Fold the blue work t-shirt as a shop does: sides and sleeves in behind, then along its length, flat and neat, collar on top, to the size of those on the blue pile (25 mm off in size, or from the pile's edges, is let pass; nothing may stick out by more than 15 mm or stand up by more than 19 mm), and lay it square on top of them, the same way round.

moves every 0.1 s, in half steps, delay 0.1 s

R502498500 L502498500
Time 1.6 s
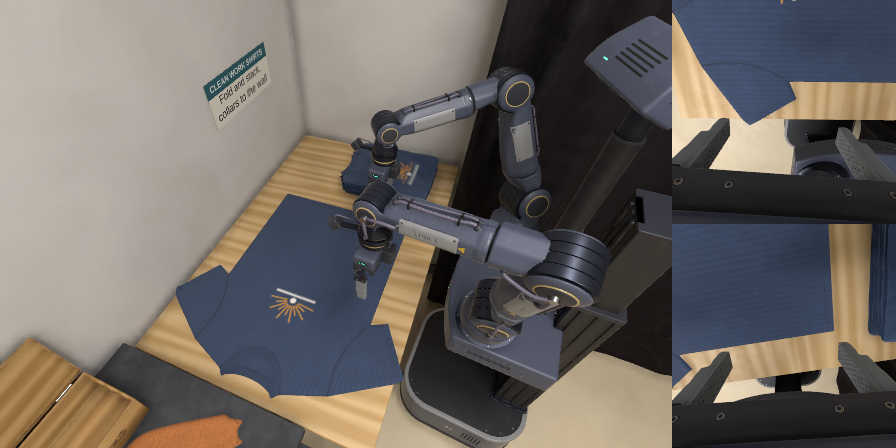C548 R524689449500600500546500589110e600615461 L512678369500600500546500589110e577613327

R509492509
R520484524
R531476541
R538470549
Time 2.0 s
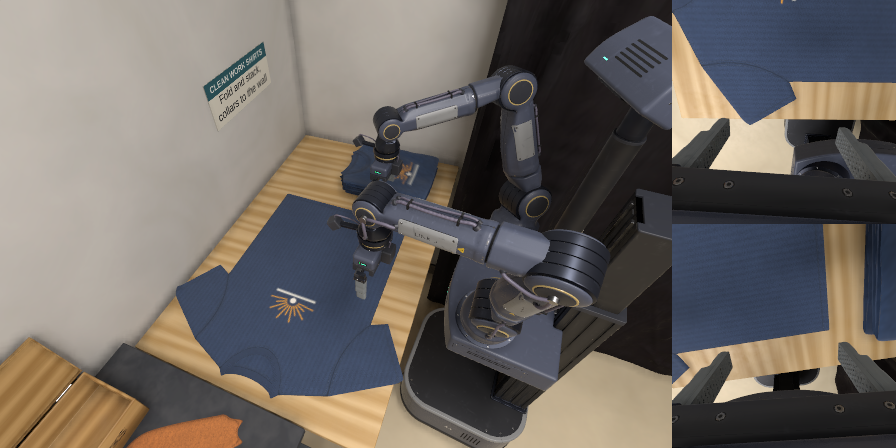C548 R527687452500600500546500589110e602614462 L512678369500600500546500589110e577613327

R542464554
R545460560
R549458566
R553456568
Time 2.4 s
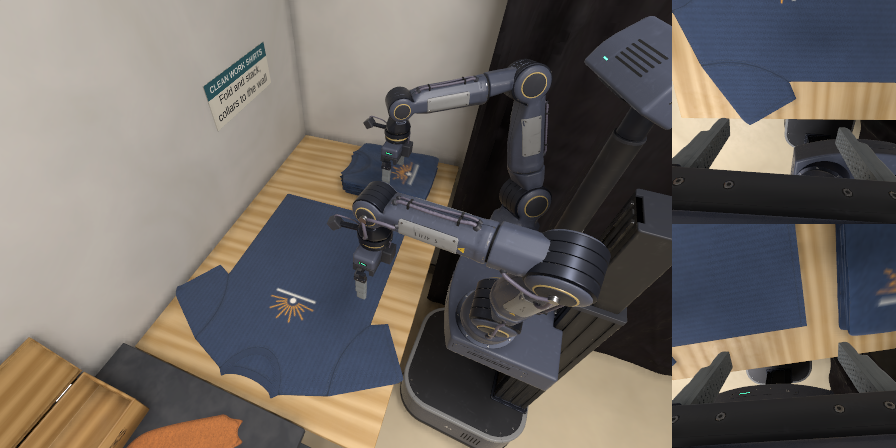C548 R535680464500600500546500589110e611612466 L512678369500600500546500589110e577613327

R554454573
R556452575
R558450577
R556452575
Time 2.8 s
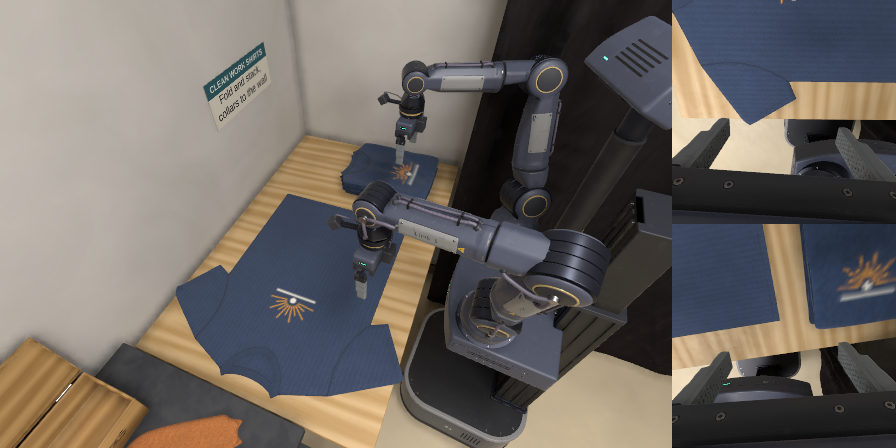C548 R544671477500600500546500589110e623612470 L512678369500600500546500589110e577613327

R556452575
R554452573
R560452575
R508502503
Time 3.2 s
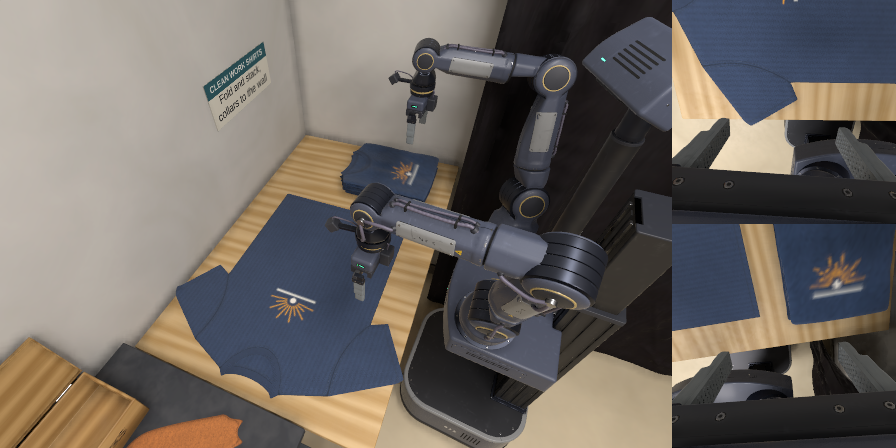C548 R553663490500600500545500589110e630612471 L511679368501600500545500589110e577613327

hold
hold
hold
hold
R494504494
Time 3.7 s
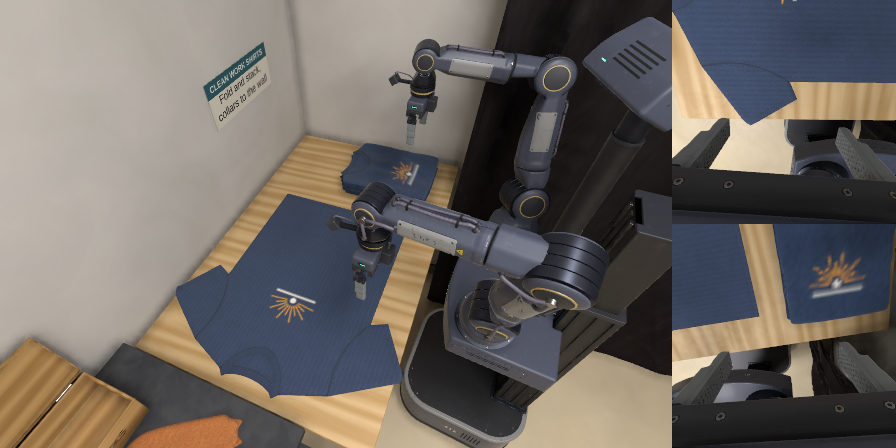C548 R553663490501600500545500589110e630612471 L511678369500600500546500589110e577613326

R481508482
R468514471
R458516469
R460514469
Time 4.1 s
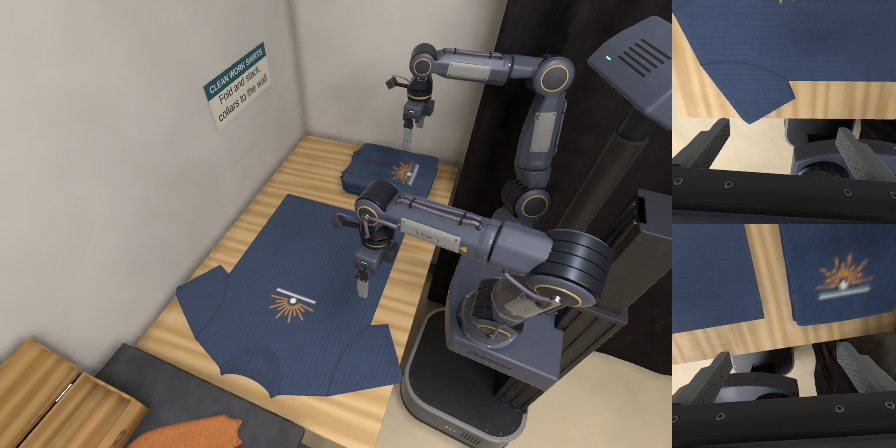C548 R549665487500600500546500589110e626612471 L512678370500600500546500589110e577613327

R472508472
R487504483
hold
hold
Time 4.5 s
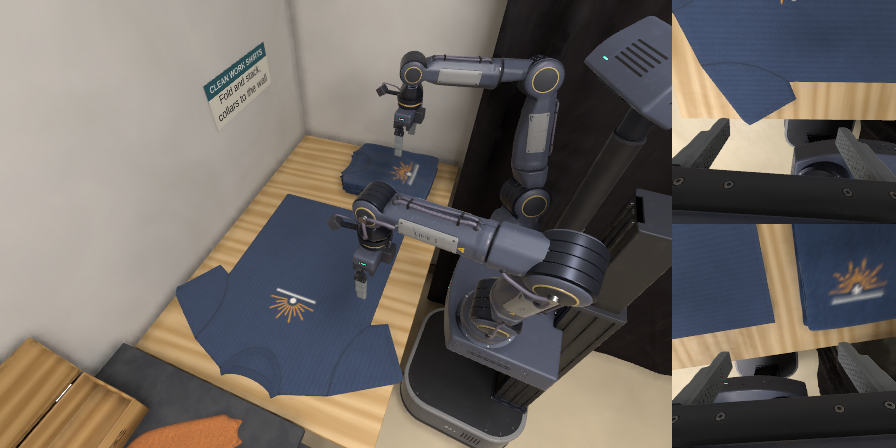C548 R544667482500600500546500589110e621612470 L512678369500600500546500589110e577613327

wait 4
R504498500
hold
hold
R502498498
B500501500
B500509503
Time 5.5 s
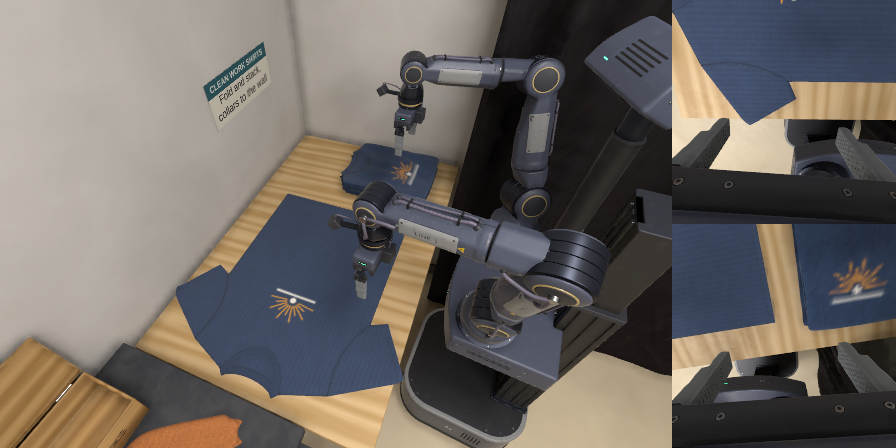C548 R544667482500600500546500589110e621612470 L512678369500600500546500589110e577613327

B500522507
B500538511
B499549514
B499557516
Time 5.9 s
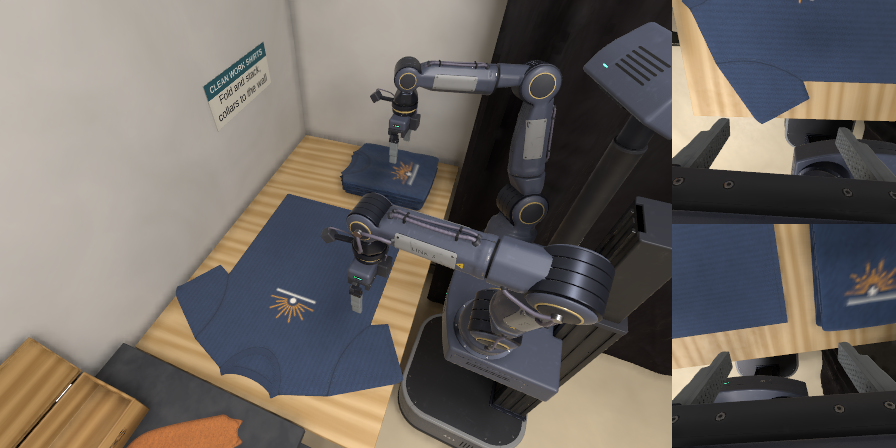C548 R537667471500600500544500590110e616612463 L508678358500600500544500590110e575613319

B499558516
B500554515
B500543512
B500530509
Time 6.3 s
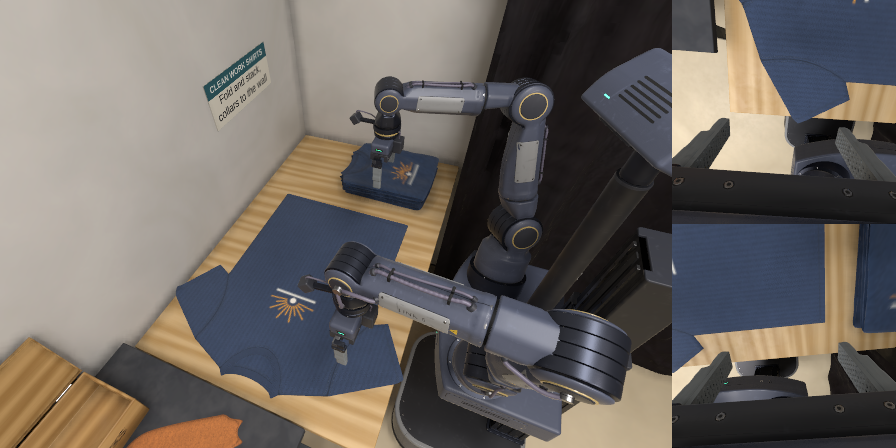C548 R523667445500600500539500592110e603612441 L499678331500600500539500592110e568613296

B499514504
hold
hold
hold
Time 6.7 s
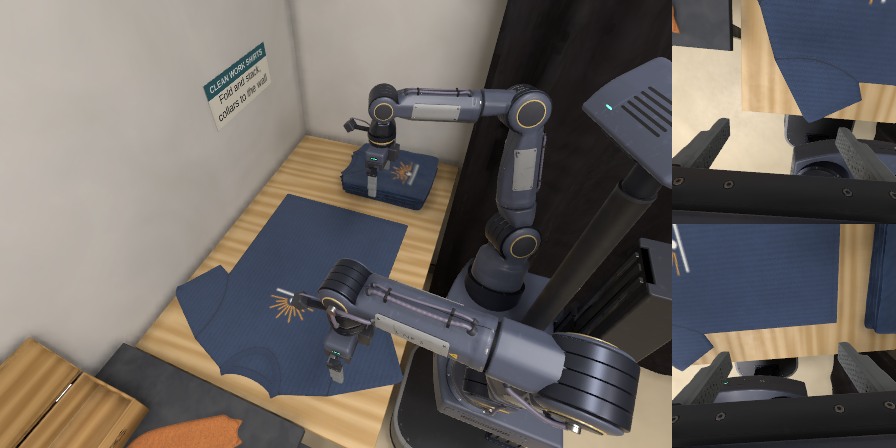C548 R521667439500600500539500592110e599612434 L497678325500600500538500592110e566613288

hold
hold
hold
hold
hold
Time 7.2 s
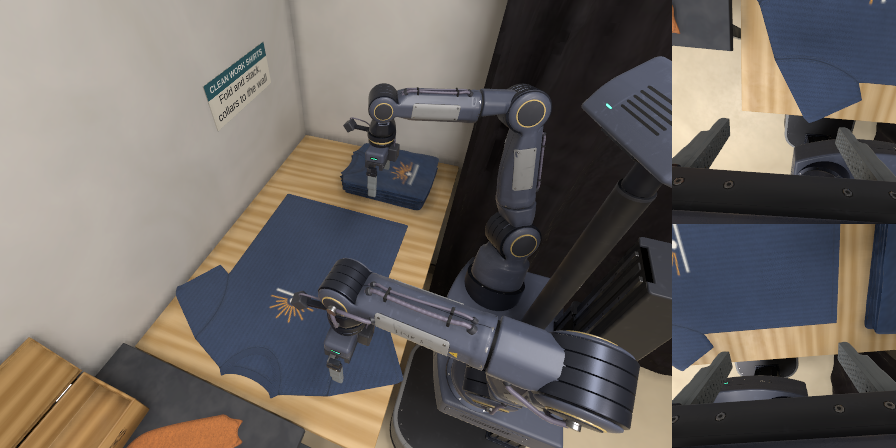C548 R521667440500600500538500592110e599612434 L497678325500600500538500592110e566613288

R502492500e500494500 L502492500e500492500
R502478500e500480500 L502478500e500480500
R502462500e500464500 L502462500e500464500
R502452498e498456500 L502452500e500456500
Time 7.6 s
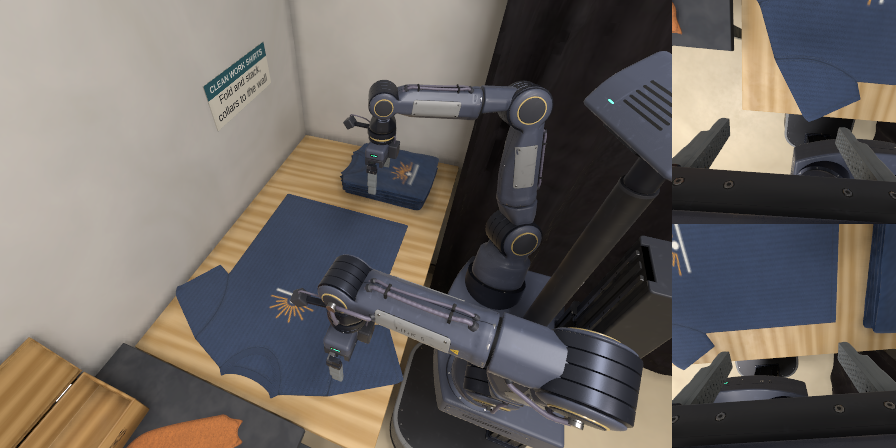C548 R521664440500600500539500592110e599610434 L497675325500600500538500592110e566611288

R502442498e498454500 L502442498e500456500
R502446500e498456500 L502446500e500456500
R502456500e500458500 L502456500e500458500
R502460500e500458500 L502458500e498458500
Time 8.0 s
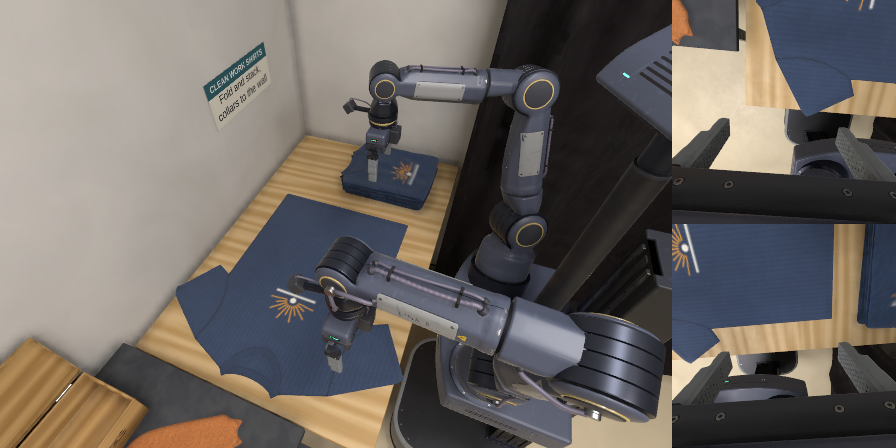C548 R521653440500600500539500592110e599601434 L497664325500600500538500592110e566602288

R502456500e500458500 L502456500e500458500
R504456498e500458500 L504456498e500458500
R504460498e500458500 L504460498e500458500
R502462500e500456500 L502462500e498456500
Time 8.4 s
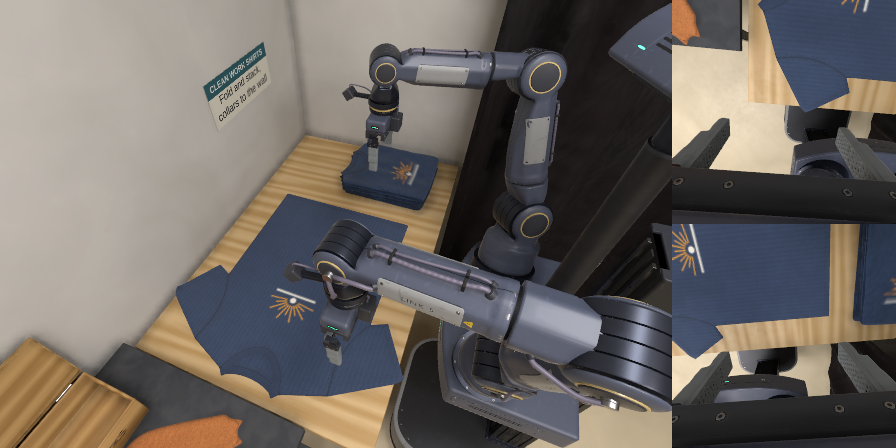C548 R521644440500600500539500592110e599592434 L497656325500600500538500592110e566593288

R502470500e500456500 L502470500e498456502
R502484500e500474500 L502484500e498474502
hold
hold
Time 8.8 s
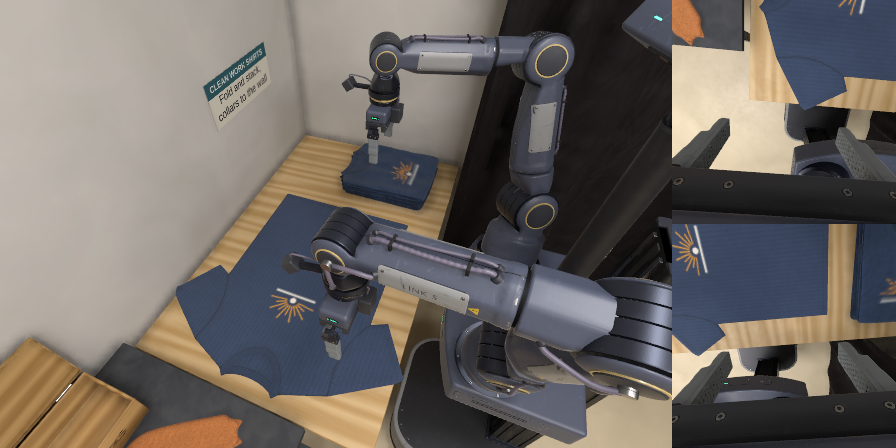C548 R521640440500600500538500592110e599584434 L497651325500600500538500592110e566585288

hold
hold
hold
B507500500
B522500500
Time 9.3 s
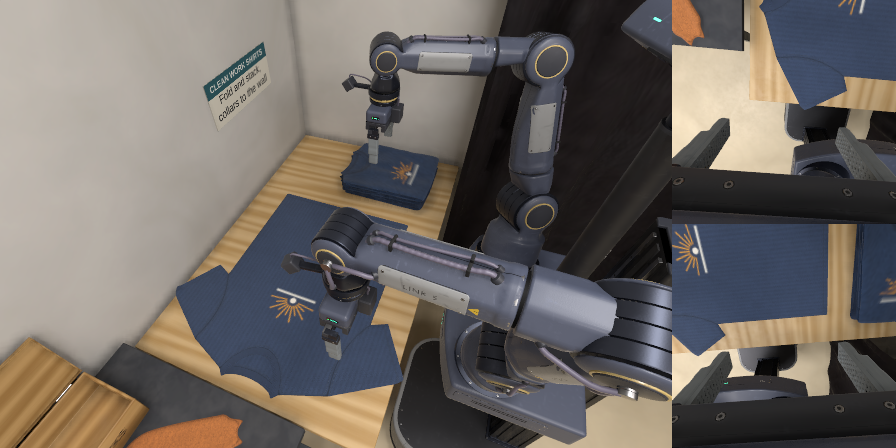C548 R521640440500600500539500592110e599584434 L497651325500600500539500592110e566585288

B537500500
B546500501
B545500501
B534500500
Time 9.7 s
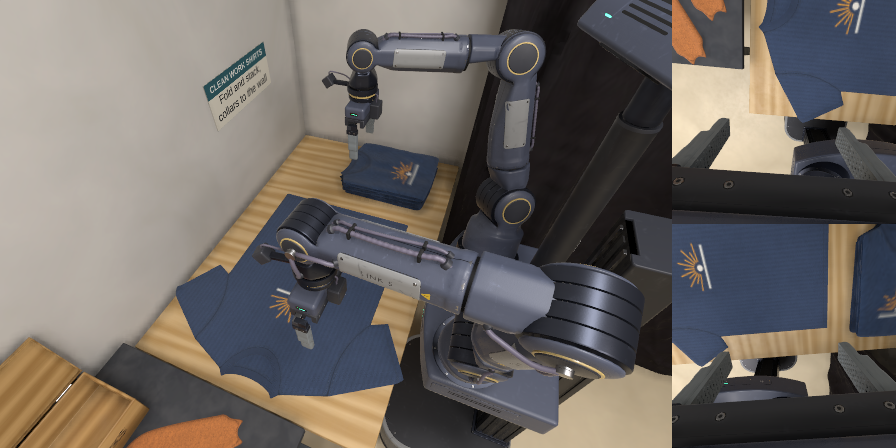C548 R506640446500600500538500592110e587584439 L483651331500600500538500592110e554585293

B517500500
hold
hold
hold
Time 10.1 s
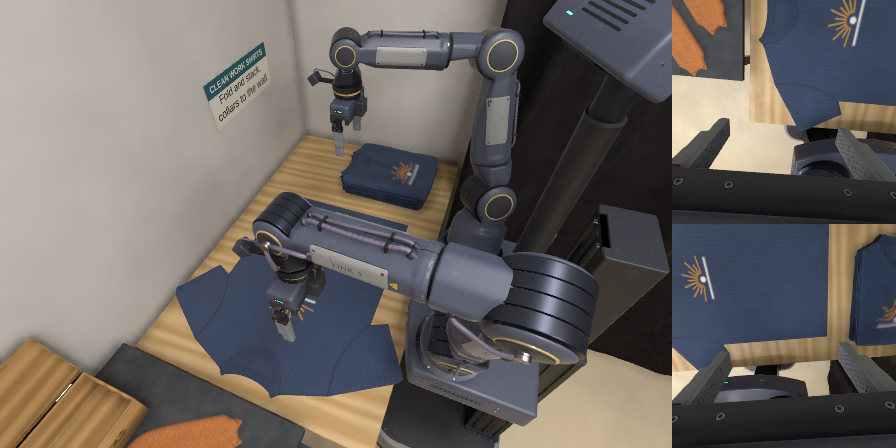C548 R500639448500600500538500592110e579584443 L477651333500600500538500592110e547585296

hold
hold
hold
hold
